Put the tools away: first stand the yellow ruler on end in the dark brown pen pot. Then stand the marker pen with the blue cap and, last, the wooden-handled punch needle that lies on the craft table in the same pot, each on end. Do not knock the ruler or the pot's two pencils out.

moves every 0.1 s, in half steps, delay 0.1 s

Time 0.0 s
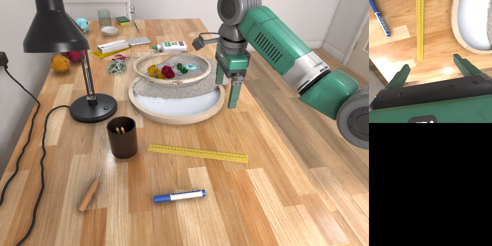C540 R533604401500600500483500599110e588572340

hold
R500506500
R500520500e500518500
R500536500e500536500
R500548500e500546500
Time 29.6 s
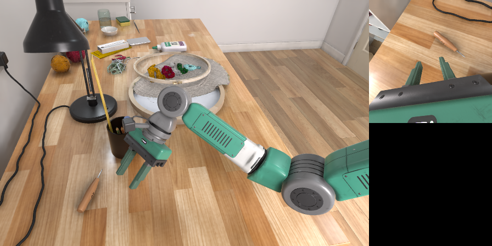C540 R469638352449576459430491570044e572618337

R500518500e497528501
hold
hold
hold
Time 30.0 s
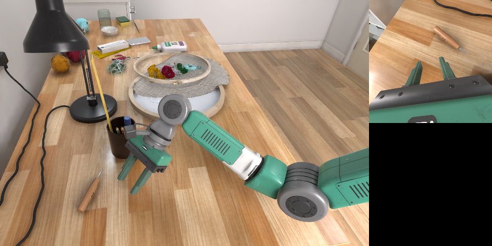C540 R469643352449576459430491570044e572624337

hold
hold
R502502501508494495500
R503504502515488490500
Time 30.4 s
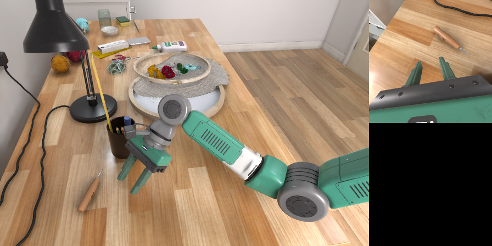C540 R469643352450576459429491570044e572624337

R503504502520482486500
R503504502523480486500
R499504502525478485500
R496502500527478486500
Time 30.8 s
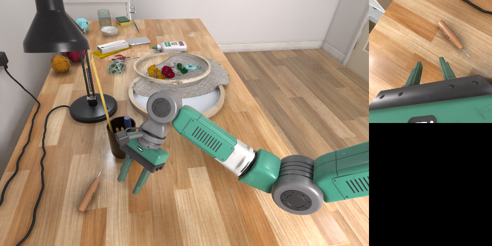C540 R470643352462586465420488559044e568620339

R490502497529478487500
R484502495529478487500
R475500492530478490500
R465496488531478491500
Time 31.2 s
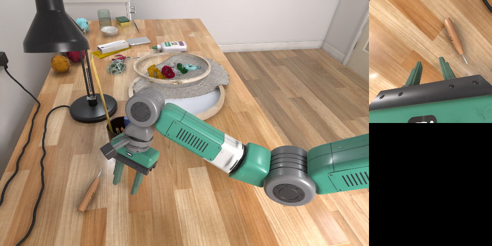C540 R467644352476595479410486542044e562614340

R447494479530478493500
R431492472529478494500
R422488467525482497500
R423488465519488500500
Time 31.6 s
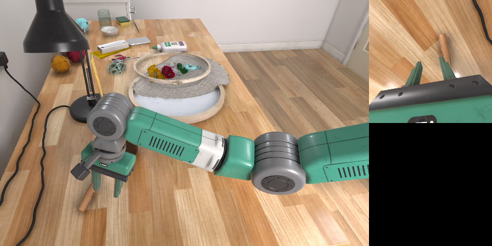C540 R455643347483599497404485524044e551603338

R438492471512492500500
R456494480506496501500
R476496490503498502500
hold
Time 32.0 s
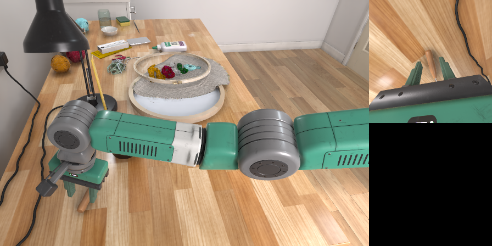C540 R444641342484599503403483518044e540584332

hold
hold
R501516498
R501530498498502499500
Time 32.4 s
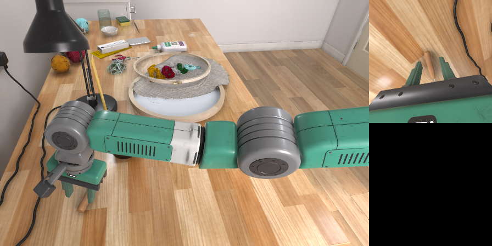C540 R443641342483598504403483517044e539582331

R501536498
R498530499
R498522499
R500514500
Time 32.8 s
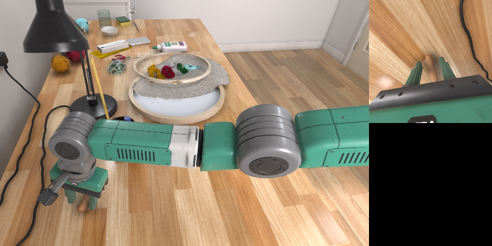C540 R443648342484599503403483518044e538581330

R500506500
hold
hold
R500502500499500502460
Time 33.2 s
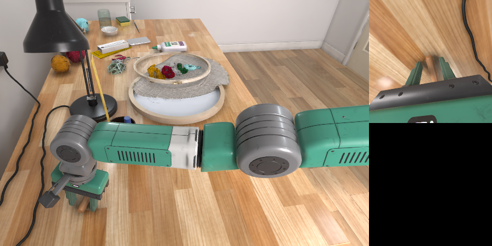C540 R443649342484599503403483518044e538580330

R500502500499500502460
R500502500500500500460
hold
hold
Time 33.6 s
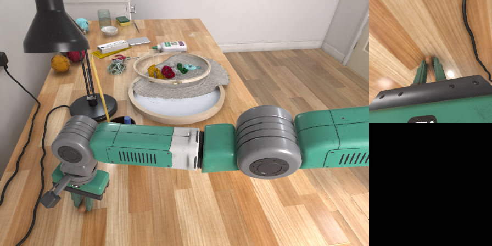C540 R443650342483599503403483518019e539581330

R502500501
hold
hold
hold
R502472501497502501500
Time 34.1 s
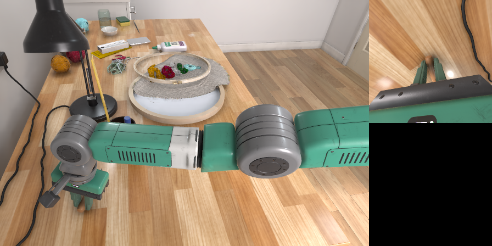C540 R443649342483599503403483518019e538580330

R508444502493504500500
R522436511483508501500
R535440516472514504500
R541446525466518505500
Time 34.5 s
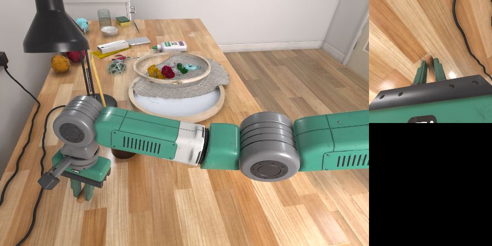C540 R446639343482598496404483524019e541587334

R542450528464520506500
R541452529465518507500
R541452532464518509500
R539454536465520511500
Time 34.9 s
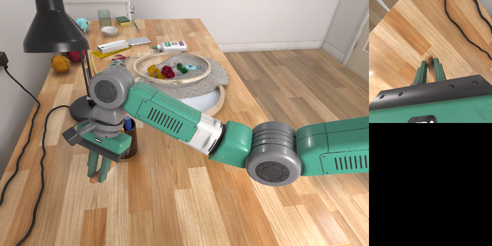C540 R455628349474593475410486540019e549598340

R535454538467520512500
R534454540466518514500
R533454541467518515500
R532456543469520516500
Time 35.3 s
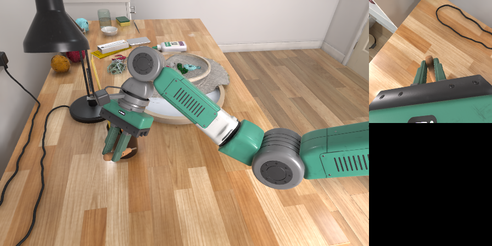C540 R462618356460582458418488556019e555605344

R531458545470520519500
R526460546470520519500
R525460548471520520500
R522462549473520521500
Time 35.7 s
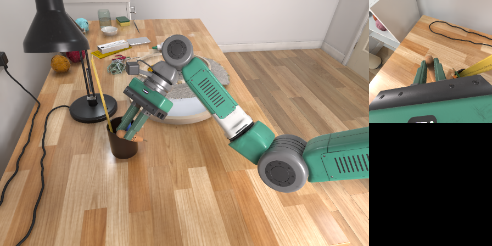C540 R469610366443565449428492569019e560610346

R519462549474520524500
R514464551475520525500
R507464551475520525500
R498466550477522526500
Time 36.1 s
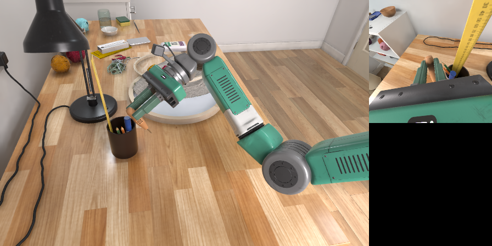C540 R472602376426545449441494580019e565614347

R490468550479522527500
R479468550481522528500
R464468551481522528500
R449472549483520527500
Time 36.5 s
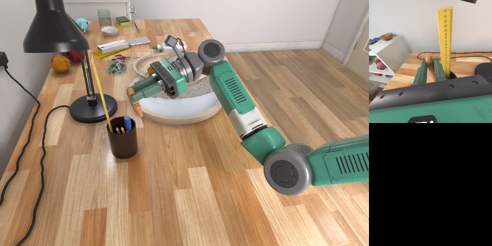C540 R470595387413522456455496589019e566616347

R442480545486520527500
R461498530490516520500
R486512515493512512500
R502514504496506507500
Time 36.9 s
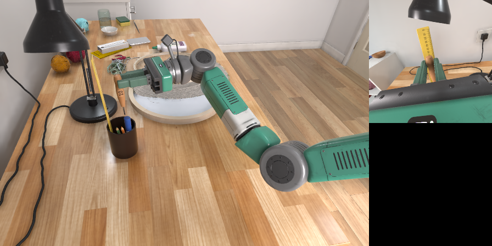C540 R461592395406503466466498594019e563613347

R502506501
hold
hold
hold
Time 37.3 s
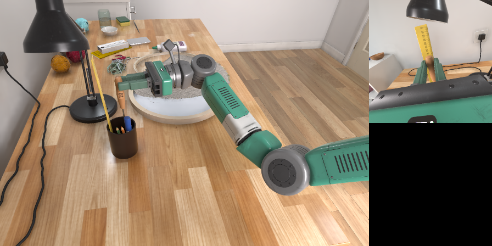C540 R461594395405500468468499595019e564615345

R502522501
R501544503
R501560503501500498500
R501562503
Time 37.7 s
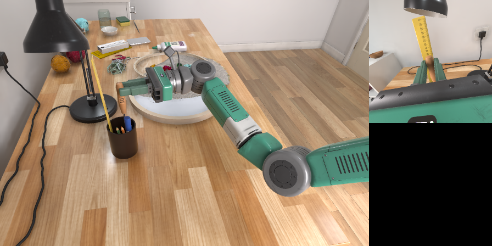C540 R461600396405501468468499595019e565616345

R500564504
R502566504
R501562503
R501556503
